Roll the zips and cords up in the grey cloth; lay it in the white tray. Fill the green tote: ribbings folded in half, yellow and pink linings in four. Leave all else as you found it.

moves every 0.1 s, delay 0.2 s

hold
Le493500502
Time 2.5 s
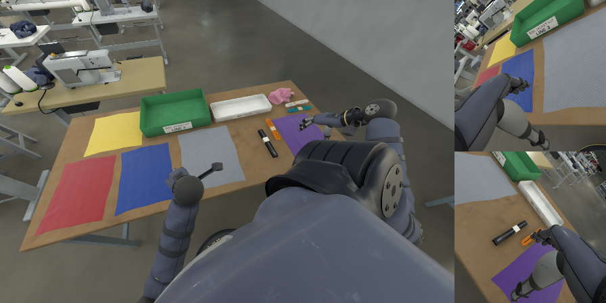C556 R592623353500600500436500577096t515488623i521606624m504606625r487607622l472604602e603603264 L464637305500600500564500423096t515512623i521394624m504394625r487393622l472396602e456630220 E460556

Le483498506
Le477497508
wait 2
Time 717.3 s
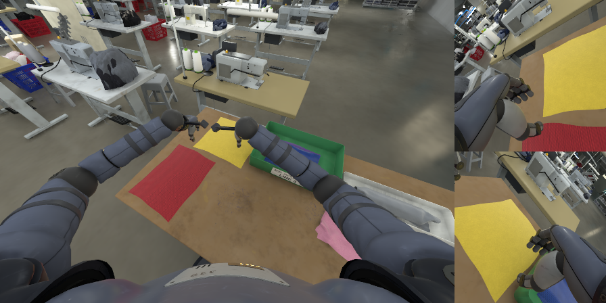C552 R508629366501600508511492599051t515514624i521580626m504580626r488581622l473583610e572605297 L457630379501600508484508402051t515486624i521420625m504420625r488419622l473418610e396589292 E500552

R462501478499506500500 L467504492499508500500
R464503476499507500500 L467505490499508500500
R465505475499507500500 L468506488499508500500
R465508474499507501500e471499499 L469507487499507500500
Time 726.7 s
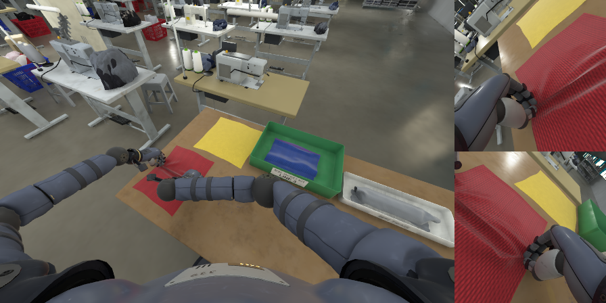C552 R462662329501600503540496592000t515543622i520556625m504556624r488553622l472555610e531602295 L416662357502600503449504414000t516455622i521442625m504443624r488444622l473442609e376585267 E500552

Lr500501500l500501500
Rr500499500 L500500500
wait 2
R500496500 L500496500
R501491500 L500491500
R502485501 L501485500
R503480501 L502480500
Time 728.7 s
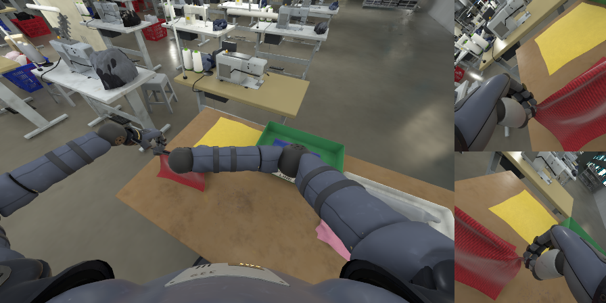C552 R478630339502600506532494595000t515546621i521556625m505553623r488552622l472553610e550584312 L428630360502600505462505408000t515455622i521442625m504443624r488445622l472443609e373577268 E500552

R521480512501494500500 L518480503501495499500
R521480512501494500500t502511495 L518480504502495500500
R522481513502493500500i500488496l500499500 L519481504502495500500
R522482514502494500500m500498499 L519482504502495500500
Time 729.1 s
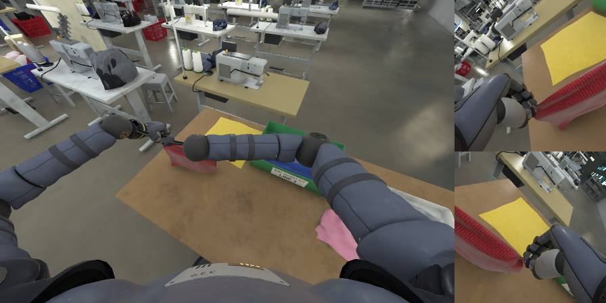C552 R488620345502600508522492597000t515546621i521556625m505553624r488551622l472553610e562579314 L436620361502600508470508405000t515455622i521442625m504443624r488445622l472443609e375578273 E500552

R523483513501494499500 L520483504501495499500
R523483513502495499500i499490496r500499500 L521483504501495499500
R523483513502495500500e527486498 L521483504502495500500
R519487511t500495503i499496500m499497501r500496500l500497500e522488498 L518487502501495500500
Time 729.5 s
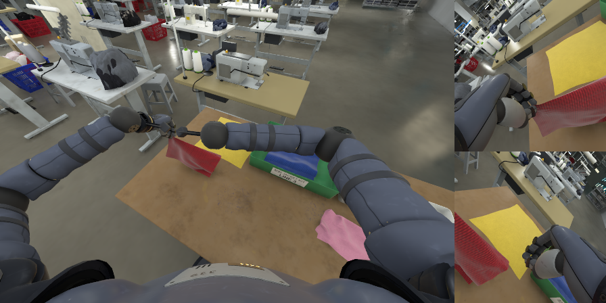C552 R497614350502599510514490598000t515548621i522553625m505553624r488551622l472552610e573574314 L444614363503599510477510403000t515455622i521442625m504443624r488445622l472443609e379580279 E500552

R510493506i499497500r500501500l500501500 L509493501
R502499501500499500500t501496503i499497500 L502499500500500500500
Rt501501500i499496499m500499500
Ri499495499
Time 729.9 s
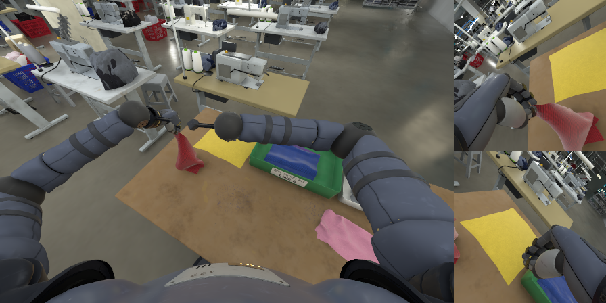C552 R502610353501599511511489599000t514543624i521553626m503551625r488550622l472552609e579571314 L448610364502599511481511402000t515455622i521442625m504443624r488445622l472443609e382581282 E500552

Rt501503499m501499499
hold
hold
hold
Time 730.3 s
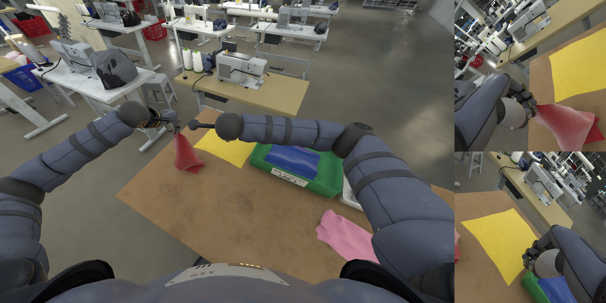C552 R502610353501599511511489599000t514543624i521552626m504551625r488551622l472553610e579571314 L448610364502599511481511403000t515455622i521442625m504443624r488445622l472443609e382581282 E500552

hold
hold
Rt501502499i500497499
hold
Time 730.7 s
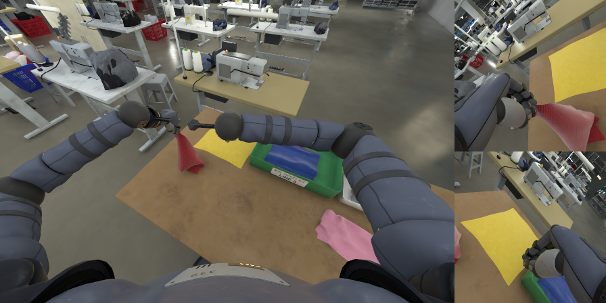C552 R502610353501599511511489599000t514543624i521552626m504551625r488551622l472553610e579571314 L448611364502599511481511403000t515455622i521442625m504443624r488445622l472443609e382581282 E500552

hold
hold
hold
hold
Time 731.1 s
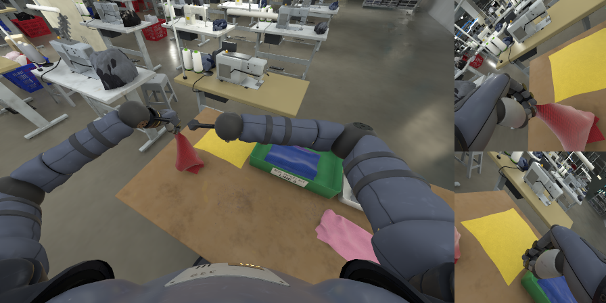C552 R502610353501599511511489599000t514542624i521551626m504551625r488551622l472553610e579571314 L448611364502599511481511403000t515455622i521442625m504443624r488445622l472443609e382581282 E500552

Ri500499499
Rt501502499
hold
hold
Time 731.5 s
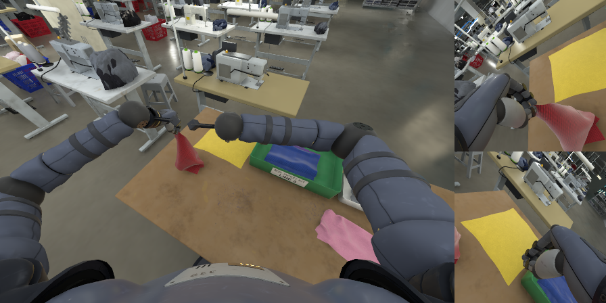C552 R502610353501599511511489599000t514542624i521550625m504551625r488551622l472553610e579571314 L448610364502599511481511403000t515455622i521442625m504443624r488445622l472443609e382581282 E500552

Rt501503499
hold
hold
Rt501503499
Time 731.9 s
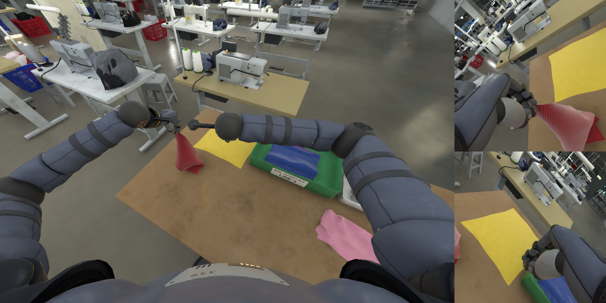C552 R502610353501599511511489599000t514541623i521549625m504550625r488551622l472553610e579571314 L448610364502599511481511403000t515455622i521442625m504443624r488445622l472443609e382581282 E500552

Ri501501500
Rt500502499
hold
hold
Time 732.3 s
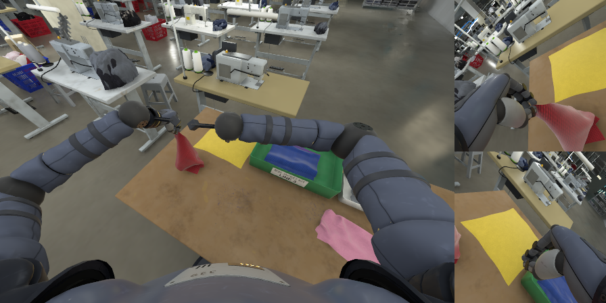C552 R502610353501599511511489599000t514541623i522549625m504550625r488551622l472553610e579571314 L448610364502599511481511403000t515455622i521442625m504443624r488445622l472443609e382581282 E500552

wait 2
R500500500500500502500i500504501 L500497499
R501500500500499504500t500501499i501503500m500501500r500501500l500501500 L500494499
R502501499500499506500t500496500i501508501m500505500r500505500l500505500 L500491498501499500500
R502502498500499508500t500494501i501509501m500506501r500506500 L501489498
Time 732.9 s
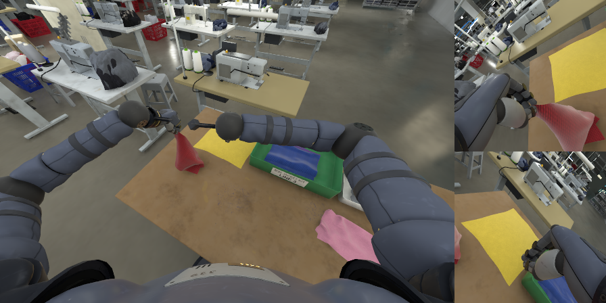C552 R502610353498599511511489599000t514541623i522550625m504550625r488551622l472553610e581571313 L448609363502599511481511403000t515455622i521442625m504443624r488445622l472443609e382580282 E500552

R503503497500499510500t500488501i501515502m500511501r500509500l499511500 L501486498502499499500
R503504496500498512500t501495501i500509501m500505501r500504500l500504500 L501484497502498499500
R503504497500498512500t501490500i499513500m500510500r500511500l501507500 L501484497502498500500
R503504497500499512500t501500500i499506499m500502500r500503500l501502500 L501485497
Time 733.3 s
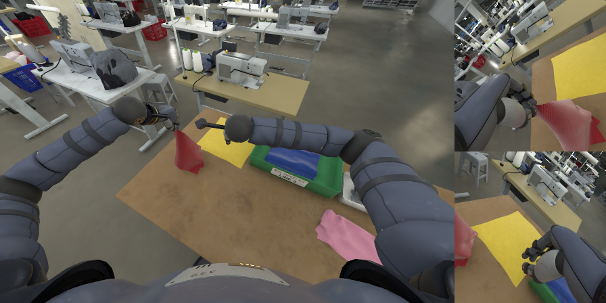C552 R502612352484598511510491599012t514531624i522558627m504560626r488559622l472562610e587575309 L448604363503599513483514402000t515455622i521442625m504443624r488445622l472443609e382579282 E500552

R502505497500499512500t500492500i500511498m500509500r500509500l500510500 L501486497501499500500
R501506497500499513500t500499500i500503498m500501500r500501500l499503500 L501486497502499500500
R501506498500499513500t500491500i500510499m500509500r500509500l500509500e517509486 L501487497502499500500
R501506498500499512500t501498501i499502500m500502500r500503500l500503500e515508487 L501488496502499500500
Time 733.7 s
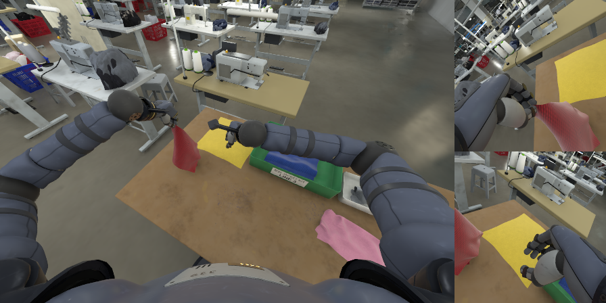C552 R502614351467594510510492599026t514526624i522567626m504567626r488567622l473569610e595580304 L449598361502599516484516403000t515455622i521442625m504443624r488445622l472443609e381577283 E500552

R501506497500499512500t501490501i499510500m500511500r500510500l500511500e515510486 L501489496502499499500
R500507497500499513500t500497500i500502500m500503500r500503500l500504499e514511485 L501490497
R500507498500499513500t500490500i500510500m500511500r500511500l500510499 L501490497501499500500
R500508498501499512500t500499500i500501500m500501500r500501500l500501500 L502490497502499500500
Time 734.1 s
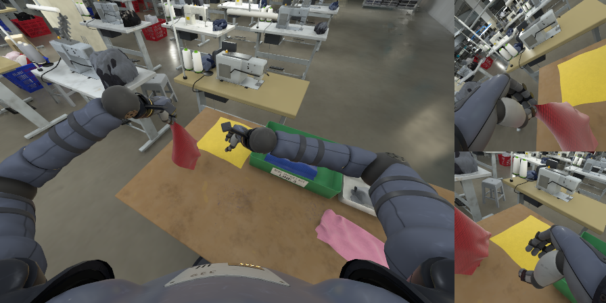C552 R502616350450586510510494599041t515519625i521575626m504575626r488575622l473577610e601584298 L449593360503598518486519403000t515455622i521442625m504443624r488445622l472443609e381576283 E500552

R499508498501500512500t500491500i500509500m500509500r500509500l500509500 L501490496502499500500
R498509498500500512500t500498500i500502500m500501500r500502500l500501500 L501490496
R498509499500500512500t500490500i500510500m500510500r500510500l500509499 L501490497501499500500
R498510499500499513500t500498500i500502500m500502500r500502500l500501500 L501491497502499500500
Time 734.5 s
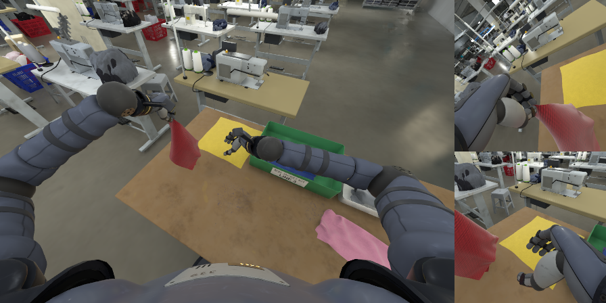C552 R501619349435576510510495599054t515513625i521581626m504581626r488582622l473584609e605589291 L450589359503598521487521403000t515455622i521442625m504443624r488445622l472443609e381575284 E500552

R497510499500499513500t500491500i500509500m500509500r500509500l500508499 L501492496
R497510499500500512500t500496499i500503499m500504499r500504500l500503500 L502492496501499499500
R497511499500500512500t500492499i500508499m500508499r500508500l500507498 L502492496502499499500
R496512500500500513500t500495500 L501493496
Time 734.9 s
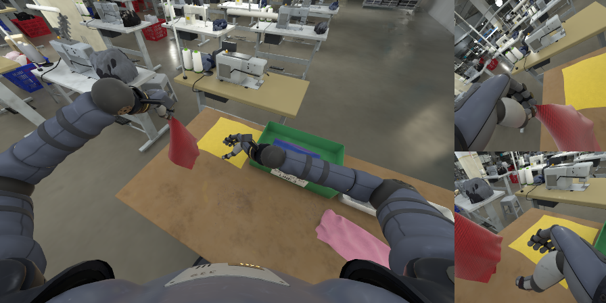C552 R499623349421561509510497599069t515505624i521589626m504589625r488590622l472591608e607596285 L450585357503597523489523403000t515455622i521442625m504443624r488445622l472443609e381574284 E500552

R495512500500500513500t500493500i500507500m500506500r500506499l500505498 L501494496501499500500
R495511499500500512500t500498500i500502500m500502500r500502499l500502499 L501494497501499500500
R495511499501500511500t500496500i500504500m500504500r500504500l500504498 L501494497502500500500
R495511500501500511500t500496500i500503500m500504500r500504500l500503498 L501495497
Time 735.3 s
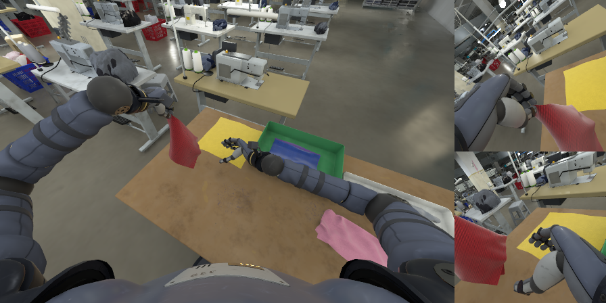C552 R497627349412547509510499600081t515499624i521595625m504595625r487595621l473596607e605604278 L451582356503597525490525404000t515455622i521442625m504443624r488445622l472443609e381573285 E500552

R495510500500500509500i500504500 L501496497501499500500
R496508500500500508500t500497500m500503500r500502500 L501497497
R498506500500500506500l499502500 L501498498501500500500
R499505500500501504500r500501500
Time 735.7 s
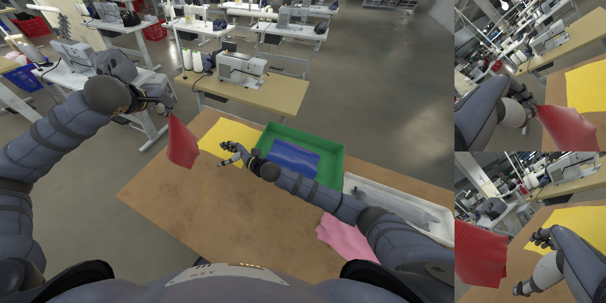C552 R494631349407534509510500600089t515495624i521599625m504598625r487599622l473598605e601611272 L451581355503596527491527404000t515455622i521442625m504443624r488445622l472443609e381573285 E500552

Rl500501500
hold
hold
hold
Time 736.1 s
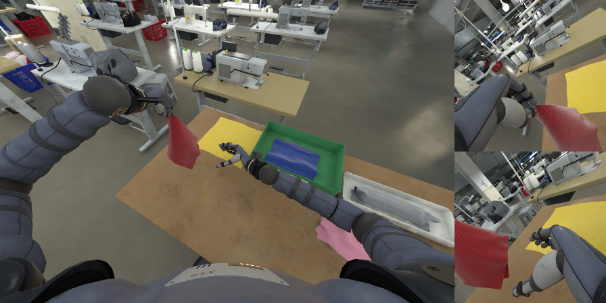C552 R494632349405531510510500599090t514494624i521599625m504599625r487600622l472600605e599613270 L451580355503596527490528404000t515455622i521442625m504443624r488445622l472443609e381573285 E500552

hold
hold
hold
hold
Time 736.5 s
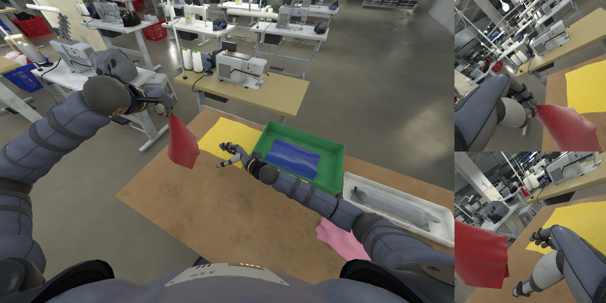C552 R494632349405531510510500599090t514494624i521599625m504599625r487600622l472600605e599613270 L451580355503596527490528404000t515455622i521442625m504443624r488445622l472443609e381573285 E500552

hold
hold
hold
hold
